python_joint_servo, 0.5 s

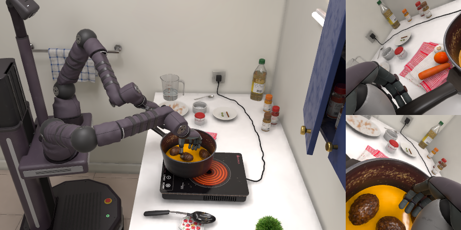R joints 58 49 75 97 -54 49 -22, 652 -283 127, 0 0 -100, 67 74 0, 60, tips 15 4 140, 21 80 141, 4 80 140, -12 80 136, -27 83 121. L joints -46 37 6 109 -59 68 125, 510 -100 167, 0 0 -100, -78 -63 0, 23, tips 15 -19 140, 21 -57 140, 4 -58 141, -13 -59 136, -27 -54 121. Torso joints 433. Camera 418 -1484 1118, 12 83 -54, 99 -14 -1
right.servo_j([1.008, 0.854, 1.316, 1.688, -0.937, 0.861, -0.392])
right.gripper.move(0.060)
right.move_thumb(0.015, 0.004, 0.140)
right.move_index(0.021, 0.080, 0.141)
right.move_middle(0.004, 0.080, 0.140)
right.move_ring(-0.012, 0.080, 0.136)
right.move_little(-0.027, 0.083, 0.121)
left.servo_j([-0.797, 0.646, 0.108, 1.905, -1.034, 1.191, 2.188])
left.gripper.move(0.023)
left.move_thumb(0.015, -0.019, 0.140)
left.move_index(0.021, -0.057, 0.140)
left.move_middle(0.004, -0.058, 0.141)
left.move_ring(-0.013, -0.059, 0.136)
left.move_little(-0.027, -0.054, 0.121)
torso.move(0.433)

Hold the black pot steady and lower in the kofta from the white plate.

right.servo_j([0.949, 0.767, 1.416, 1.606, -0.859, 1.001, -0.346])
right.gripper.move(0.061)
right.move_ring(-0.012, 0.079, 0.136)
right.move_little(-0.027, 0.082, 0.121)
left.servo_j([-0.797, 0.646, 0.108, 1.903, -1.032, 1.194, 2.188])
left.gripper.move(0.009)
left.move_thumb(0.016, -0.036, 0.136)
left.move_index(0.020, -0.049, 0.137)
left.move_middle(0.004, -0.053, 0.139)
left.move_ring(-0.013, -0.057, 0.135)
torso.move(0.432)
